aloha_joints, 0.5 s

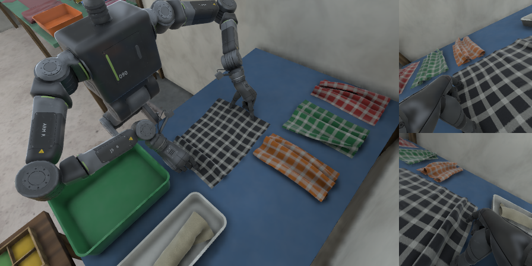R joints 71 45 -98 128 23 -69 101, 396 -78 14, 0 26 -97, 100 0 0, 65, tips 15 -10 123, 15 97 126, 6 43 74, -10 40 66, -22 39 60. L joints 42 73 -64 124 39 -46 67, 409 253 13, -1 -26 -97, -100 2 0, 69, tips 16 11 124, 15 -104 124, 6 -43 74, -10 -41 66, -22 -39 59. Torso joints 272. Base. Camera 779 -311 740, -48 39 -79, 74 66 -12
[0.732, 1.279, -1.117, 2.159, 0.687, -0.798, 1.163, 0.72, 0.016, 0.011, 0.124, 0.015, -0.104, 0.124, 0.006, -0.043, 0.074, -0.010, -0.041, 0.066, -0.022, -0.039, 0.059, 1.231, 0.780, -1.712, 2.226, 0.402, -1.204, 1.770, 0.68, 0.015, -0.010, 0.123, 0.015, 0.097, 0.126, 0.006, 0.043, 0.074, -0.010, 0.040, 0.066, -0.022, 0.039, 0.060, 0.272, 0.000, 0.000, 0.000]

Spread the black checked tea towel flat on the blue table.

[0.710, 1.353, -1.110, 2.134, 0.723, -0.723, 1.148, 0.72, 0.015, 0.011, 0.124, 0.015, -0.103, 0.124, 0.006, -0.043, 0.074, -0.010, -0.041, 0.065, -0.021, -0.039, 0.059, 1.231, 0.778, -1.712, 2.220, 0.408, -1.201, 1.767, 0.66, 0.015, -0.010, 0.124, 0.015, 0.094, 0.127, 0.006, 0.043, 0.075, -0.010, 0.040, 0.066, -0.021, 0.039, 0.060, 0.272, 0.000, 0.000, 0.000]
